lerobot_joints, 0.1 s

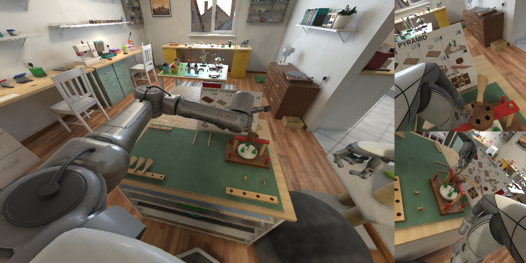R joints 76 85 -77 115 108 -44 -18, 603 -303 240, 0 0 -100, 52 85 0, 6, tips 17 35 123, 18 67 124, 7 47 80, -11 44 71. L joints 75 45 -77 109 43 -73 112, 708 45 215, 8 -33 -94, -95 -31 3, 0, tips 16 -38 134, 17 -61 136, 7 -48 68, -11 -46 60. Torso joints 721. Base. Camera 131 38 648, 66 35 -66, 47 -88 0
{"right_j1.pos": 76.2, "right_j2.pos": 84.6, "right_j3.pos": -76.9, "right_j4.pos": 115.2, "right_j5.pos": 107.7, "right_j6.pos": -44.0, "right_j7.pos": -17.6, "right_grip.pos": 6, "right_thumb_x.pos": 17.0, "right_thumb_y.pos": 34.7, "right_thumb_z.pos": 122.7, "right_index_x.pos": 18.2, "right_index_y.pos": 67.3, "right_index_z.pos": 123.9, "right_middle_x.pos": 7.0, "right_middle_y.pos": 47.2, "right_middle_z.pos": 80.2, "right_ring_x.pos": -10.7, "right_ring_y.pos": 43.6, "right_ring_z.pos": 71.3, "left_j1.pos": 74.9, "left_j2.pos": 45.0, "left_j3.pos": -76.5, "left_j4.pos": 108.8, "left_j5.pos": 43.0, "left_j6.pos": -73.0, "left_j7.pos": 112.0, "left_grip.pos": 0, "left_thumb_x.pos": 16.5, "left_thumb_y.pos": -38.1, "left_thumb_z.pos": 134.3, "left_index_x.pos": 17.2, "left_index_y.pos": -60.9, "left_index_z.pos": 135.6, "left_middle_x.pos": 7.2, "left_middle_y.pos": -48.4, "left_middle_z.pos": 67.8, "left_ring_x.pos": -11.0, "left_ring_y.pos": -46.3, "left_ring_z.pos": 60.1, "t1.pos": 721.4, "forward.pos": 0.0, "left.pos": 0.0, "turn_left.pos": 0.0}

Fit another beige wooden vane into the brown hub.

{"right_j1.pos": 76.2, "right_j2.pos": 84.5, "right_j3.pos": -76.9, "right_j4.pos": 115.2, "right_j5.pos": 107.7, "right_j6.pos": -44.0, "right_j7.pos": -17.6, "right_grip.pos": 6, "right_thumb_x.pos": 17.3, "right_thumb_y.pos": 35.4, "right_thumb_z.pos": 122.7, "right_index_x.pos": 18.3, "right_index_y.pos": 66.4, "right_index_z.pos": 123.8, "right_middle_x.pos": 6.9, "right_middle_y.pos": 47.4, "right_middle_z.pos": 80.5, "right_ring_x.pos": -10.7, "right_ring_y.pos": 43.6, "right_ring_z.pos": 71.4, "left_j1.pos": 74.6, "left_j2.pos": 44.8, "left_j3.pos": -76.7, "left_j4.pos": 108.3, "left_j5.pos": 42.6, "left_j6.pos": -73.0, "left_j7.pos": 112.2, "left_grip.pos": 0, "left_thumb_x.pos": 15.5, "left_thumb_y.pos": -52.6, "left_thumb_z.pos": 129.3, "left_index_x.pos": 20.2, "left_index_y.pos": -46.1, "left_index_z.pos": 129.6, "left_middle_x.pos": 7.1, "left_middle_y.pos": -48.4, "left_middle_z.pos": 67.7, "left_ring_x.pos": -10.9, "left_ring_y.pos": -46.0, "left_ring_z.pos": 59.9, "t1.pos": 721.4, "forward.pos": 0.0, "left.pos": 0.0, "turn_left.pos": 0.0}
